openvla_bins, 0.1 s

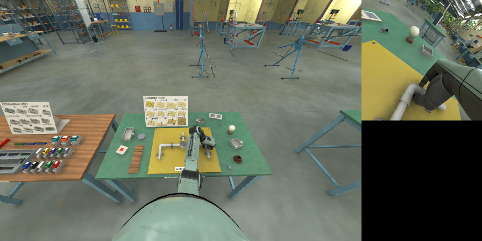R 221 221 1006, 0 70 71, 100 -2 2, 13, tips 20 33 149, 21 76 150, 8 54 76, -13 51 67. Base. Head 0 45. Camera 891, 0 -71 -71

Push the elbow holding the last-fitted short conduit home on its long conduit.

128 127 127 128 128 128 32 128 128 128 128 129 128 128 128 128 128 128 128 128 128 128 128 128
